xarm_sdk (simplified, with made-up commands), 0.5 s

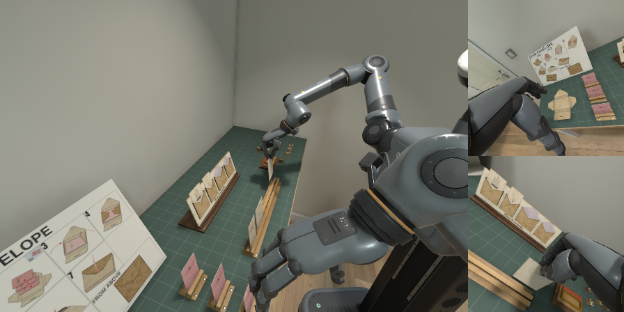R 423 -384 165, -7 4 -100, 91 -41 -8, 0, tips 16 42 123, 24 54 125, 6 54 124, -13 41 58. L 543 270 336, 0 0 -100, -100 0 0, 96, tips 17 13 122, 29 -106 123, 6 -107 125, -18 -107 121. Base. Camera 661 456 644, -8 -87 -49, -100 7 4
right.set_servo_cartesian([423.4, -384.4, 165.3, -175.3, -0.2, 65.8])
right.set_gripper_position(0)
right.move_thumb(16.0, 42.2, 123.4)
right.move_index(24.1, 53.6, 125.0)
right.move_middle(5.6, 54.0, 123.8)
right.move_ring(-13.4, 41.1, 57.6)
left.set_servo_cartesian([542.6, 269.7, 336.0, -180.0, 0.0, -90.0])
left.set_gripper_position(850)
left.move_thumb(16.9, 12.6, 122.0)
left.move_index(29.1, -106.0, 123.5)
left.move_middle(5.6, -106.9, 124.6)
left.move_ring(-18.0, -107.0, 121.0)
base.move(0.0, 0.0, 0.0)

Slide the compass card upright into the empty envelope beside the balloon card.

right.set_servo_cartesian([521.8, -383.3, 201.2, -173.3, 0.1, 65.7])
right.set_gripper_position(1)
right.move_thumb(21.2, 71.3, 109.2)
right.move_index(23.1, 37.6, 117.3)
right.move_middle(5.6, 42.2, 117.3)
right.move_ring(-13.2, 41.1, 57.4)
left.set_servo_cartesian([543.5, 269.1, 335.7, -180.0, 0.0, -90.0])
